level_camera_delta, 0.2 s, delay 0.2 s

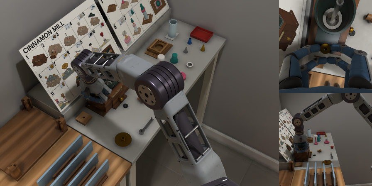R -172 1119 954, 7 98 20, 95 0 -31, 21, tips 18 -19 131, 18 19 131, -18 10 129, -18 -3 128. Camera 1194, 0 75 66, 100 -1 0

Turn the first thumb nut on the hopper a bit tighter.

R507500498500446500517t500490501i500511498m500512501r500483502
